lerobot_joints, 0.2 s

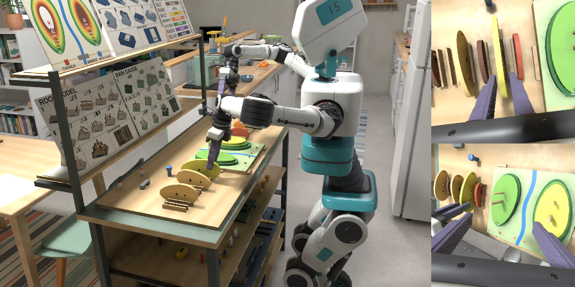R joints 117 34 -98 90 127 -71 58, 480 -31 1088, 3 50 -87, -5 -86 -50, 115. L joints 122 53 -119 119 -88 71 -120, 457 228 946, 26 -1 -97, -6 -100 0, 24. Torso joints 326. Base. Camera 8 1482 1574, 30 -88 -38, -95 -31 -4
{"right_j1.pos": 116.7, "right_j2.pos": 33.7, "right_j3.pos": -98.0, "right_j4.pos": 90.4, "right_j5.pos": 127.3, "right_j6.pos": -71.0, "right_j7.pos": 58.4, "right_grip.pos": 89, "left_j1.pos": 121.7, "left_j2.pos": 52.8, "left_j3.pos": -118.6, "left_j4.pos": 119.0, "left_j5.pos": -88.0, "left_j6.pos": 71.3, "left_j7.pos": -120.0, "left_grip.pos": 19, "t1.pos": 325.7, "forward.pos": 0.0, "left.pos": 0.0, "turn_left.pos": 0.0}

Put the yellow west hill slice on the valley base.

{"right_j1.pos": 116.7, "right_j2.pos": 33.7, "right_j3.pos": -98.0, "right_j4.pos": 90.4, "right_j5.pos": 127.3, "right_j6.pos": -71.0, "right_j7.pos": 58.4, "right_grip.pos": 89, "left_j1.pos": 121.7, "left_j2.pos": 52.8, "left_j3.pos": -118.6, "left_j4.pos": 119.0, "left_j5.pos": -88.0, "left_j6.pos": 71.3, "left_j7.pos": -120.1, "left_grip.pos": 0, "t1.pos": 325.7, "forward.pos": 0.1, "left.pos": 0.0, "turn_left.pos": 0.0}
